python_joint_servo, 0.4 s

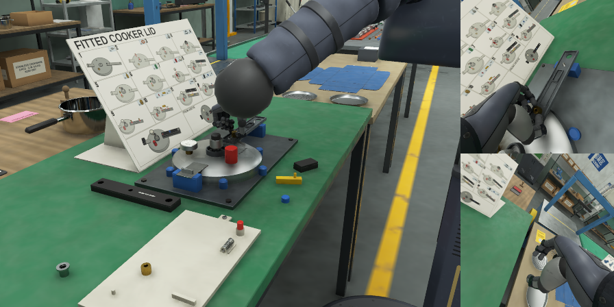R joints 86 102 -79 124 -101 62 -154, 419 -436 312, 0 0 -100, 100 0 0, 40, tips 15 19 124, 24 75 125, 6 74 125, -10 40 66, -21 39 60. L joints 39 48 -71 115 25 -57 48, 465 138 53, -1 0 -100, -92 40 0, 10, tips 18 -29 106, 18 -65 108, 7 -43 74, -10 -40 66, -21 -39 59. Torso joints 817. Camera -139 1004 457, 53 -75 -39, -82 -58 -1
right.servo_j([1.503, 1.778, -1.376, 2.169, -1.756, 1.074, -2.688])
right.gripper.move(0.040)
right.move_thumb(0.015, 0.019, 0.124)
right.move_index(0.024, 0.075, 0.125)
right.move_middle(0.006, 0.074, 0.125)
right.move_ring(-0.010, 0.040, 0.066)
right.move_little(-0.021, 0.039, 0.060)
left.servo_j([0.674, 0.845, -1.233, 2.007, 0.444, -1.000, 0.842])
left.gripper.move(0.010)
left.move_thumb(0.018, -0.029, 0.106)
left.move_index(0.018, -0.065, 0.108)
left.move_middle(0.007, -0.043, 0.074)
left.move_ring(-0.010, -0.040, 0.066)
left.move_little(-0.021, -0.039, 0.059)
torso.move(0.817)

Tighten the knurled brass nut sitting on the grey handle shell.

right.servo_j([1.505, 1.778, -1.374, 2.169, -1.755, 1.077, -2.688])
right.gripper.move(0.041)
right.move_ring(-0.010, 0.040, 0.065)
left.servo_j([0.540, 0.560, -1.104, 1.983, 0.088, -1.680, 1.501])
left.gripper.move(0.008)
left.move_thumb(0.017, -0.032, 0.106)
left.move_index(0.018, -0.062, 0.108)
torso.move(0.816)
